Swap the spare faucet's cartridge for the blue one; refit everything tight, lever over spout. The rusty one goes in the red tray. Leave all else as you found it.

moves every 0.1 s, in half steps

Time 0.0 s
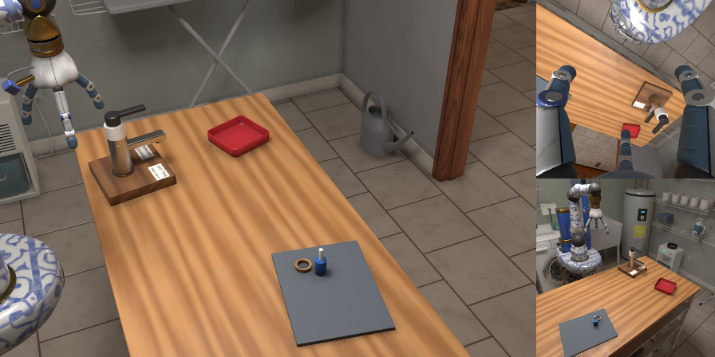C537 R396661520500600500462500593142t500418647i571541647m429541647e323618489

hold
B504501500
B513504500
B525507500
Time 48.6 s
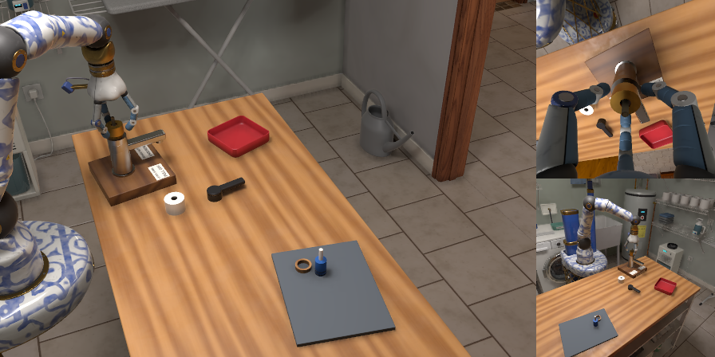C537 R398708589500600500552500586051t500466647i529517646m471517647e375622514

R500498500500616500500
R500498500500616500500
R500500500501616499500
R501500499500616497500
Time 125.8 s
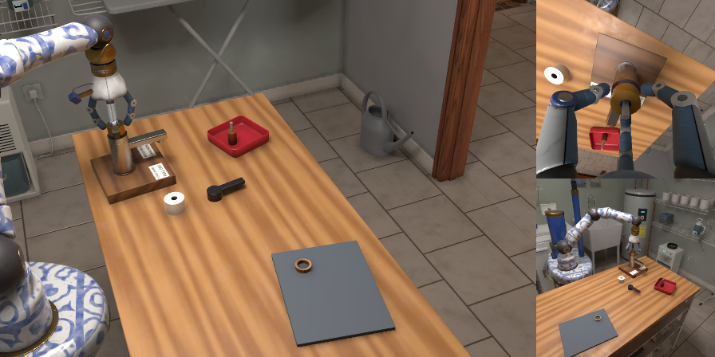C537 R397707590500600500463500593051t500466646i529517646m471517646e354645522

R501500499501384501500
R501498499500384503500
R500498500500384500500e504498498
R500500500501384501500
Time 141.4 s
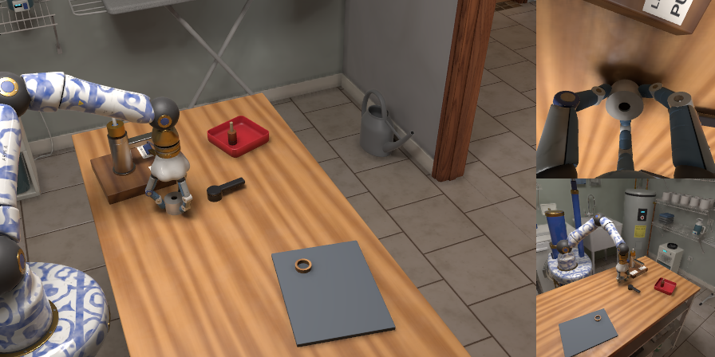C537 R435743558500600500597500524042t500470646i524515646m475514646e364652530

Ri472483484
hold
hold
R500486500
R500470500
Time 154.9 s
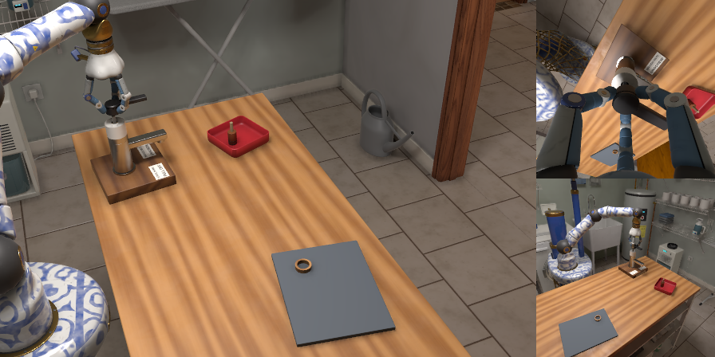C537 R398693591500600500588500548031t500477646i521512646m480512646e354647524

hold
hold
hold
R500500497500496500500t500530482i464478472m537479471
R500504497499492501500t500532480i462477469m538478468
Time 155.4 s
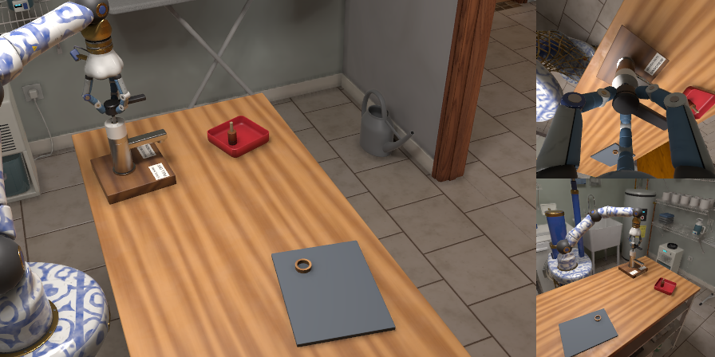C537 R398693591500600500587500549031t500477646i520512646m480512646e354647524

R500510497
R501518499500498500500m539478468
R499524499i462476468
R499526499
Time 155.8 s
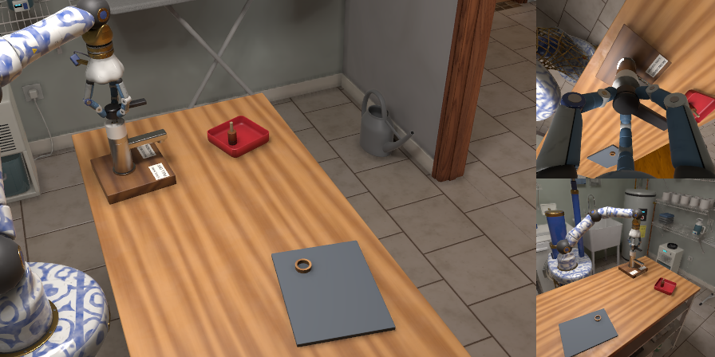C537 R397697590500600500586500551030t500478645i520512646m480512646e353647524

R500524500
R500522500
R500520500
R500522500
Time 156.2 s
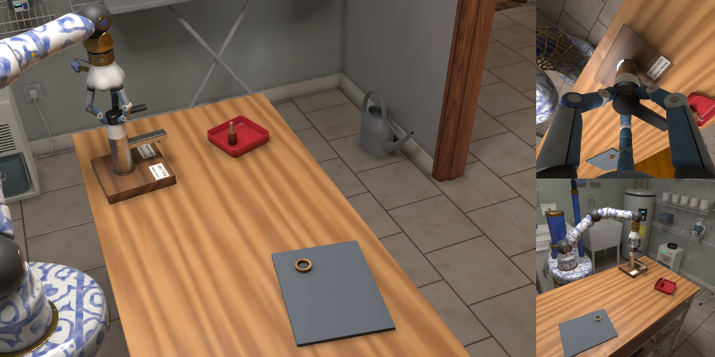C537 R397701590500600500586500552030t500478645i520512645m480512645e352648525

R501528499
R500532500t500532481i461477469m538478470
R501532501
hold
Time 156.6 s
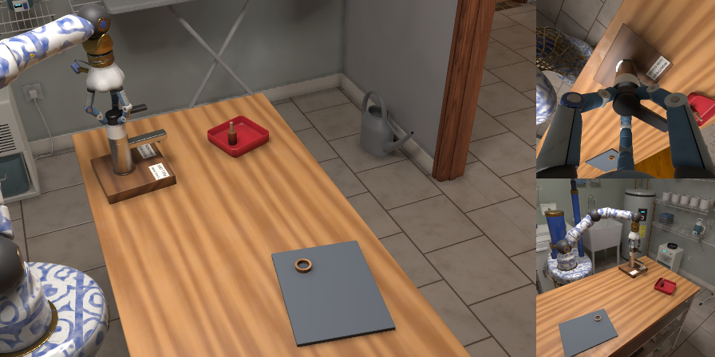C537 R397701590500600501586499552030t500478645i520512645m480512645e351648525

hold
R501520501
R501510501
R501504501
R501496501
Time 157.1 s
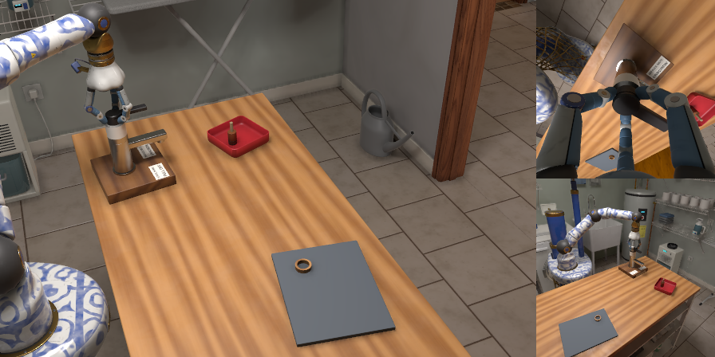C537 R397701590500600500586500552030t500478645i520512645m480512645e351648525

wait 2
Rt500526486i469482479m531482479
R501498499t500509496i488493495m512493495
Rt500499500i500500501m500500501
Rt500499500i501500500m499501500
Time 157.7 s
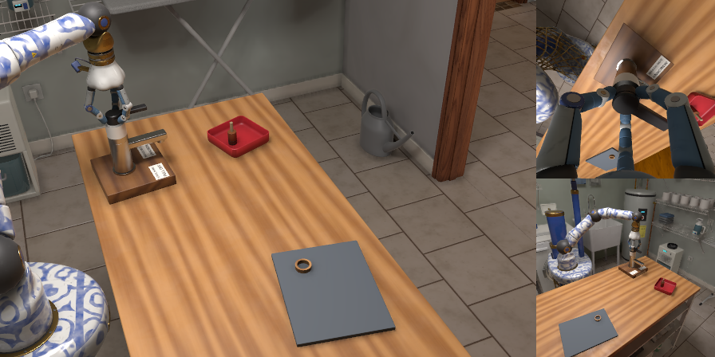C537 R397700590500600500586500552033t500476646i521512646m479512646e352648525

Rt500499500i501501500m499501500
R500500500t500499499i501501499m499501499
Rt500498499i501501499m498501499
hold
R500498500t500498500i501501500m498501500
R500488500t500492501i507504501m493504501
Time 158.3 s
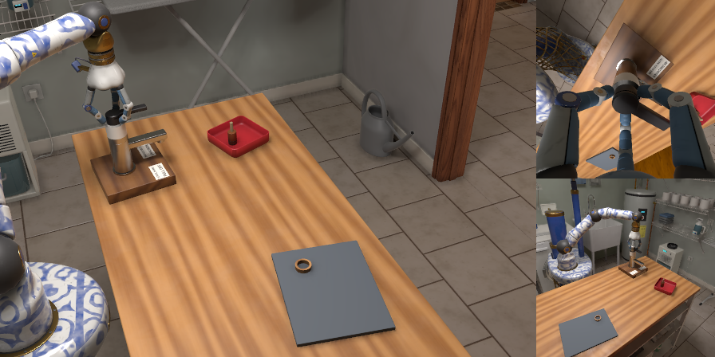C537 R397700590500600500586500551039t500473645i524514645m476514645e352648525

R499474499t500486501i512507501m488507501
R500452497t500481501i516509501m484510501
R498436493t500484501i515508501m485509501
R495434476m490506500
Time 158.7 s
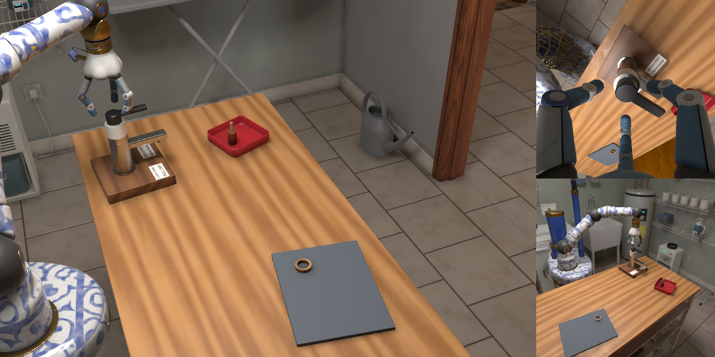C537 R397691590500600500586500551074t500454646i538522647m462522647e354646524

R490440455i505503500
R483454436
R481468426
R483478430
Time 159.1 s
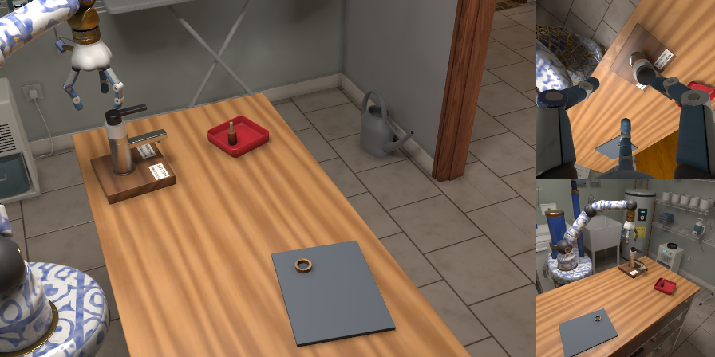C537 R394682578500600500586500551084t500450647i543525647m457525646e349638514

R486484444
R491490462e490476461
R493494475e496484472
R497496486e498494487
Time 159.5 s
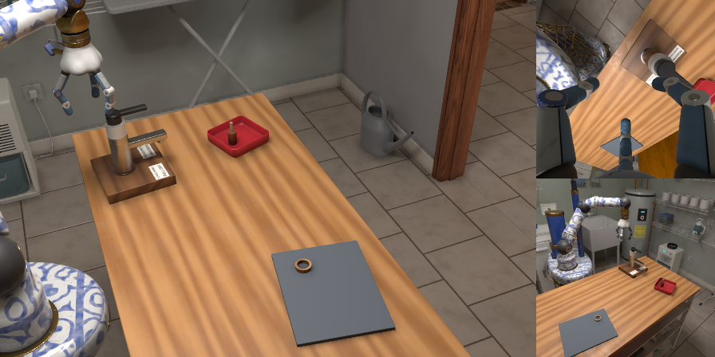C537 R392679569500600500586500551084t500450647i543525647m457525646e346632505

hold
hold
hold
hold
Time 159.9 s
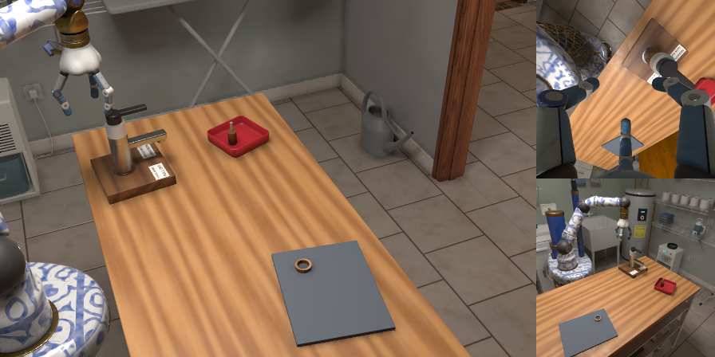C537 R392679568500600500586500551084t500450647i543525647m457525646e346632505

hold
hold
hold
hold
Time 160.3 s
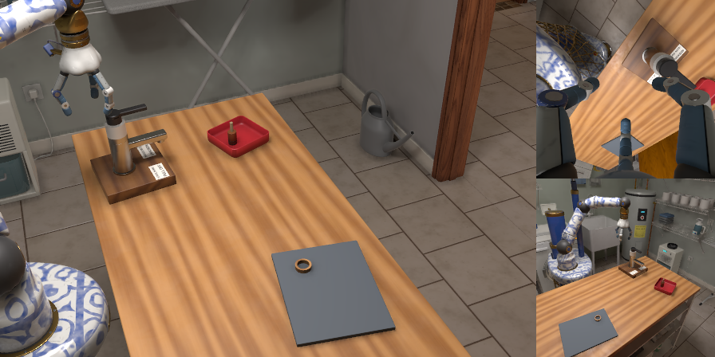C537 R392679568500600500586500551084t500450647i543525647m457525646e346632505

hold
hold
hold
hold
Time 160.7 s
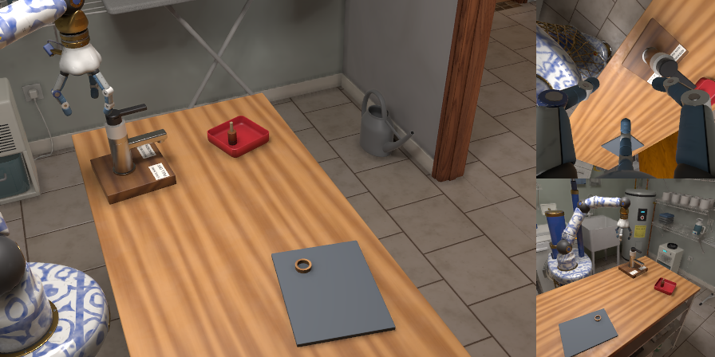C537 R392679568500600500586500551084t500450647i543525647m457525646e346632505

done
